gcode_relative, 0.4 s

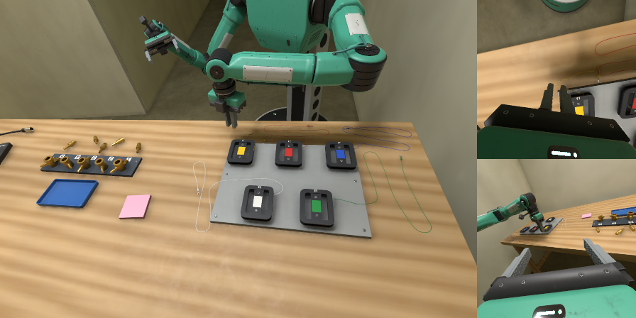R 575 -229 185, 39 91 -16, 90 -41 -14, 110. L 622 203 68, 0 0 -100, -25 97 0, 14. Camera 1005 723 586, -40 -55 -74, -71 70 -13

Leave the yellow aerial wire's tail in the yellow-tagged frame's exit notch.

T1 G91 G1 X-0.1 Y0.4 Z0.1
T2 G91 G1 X-6.8 Y14.1 Z-2.9 A0.0 B0.0 C-37.8 S14.0
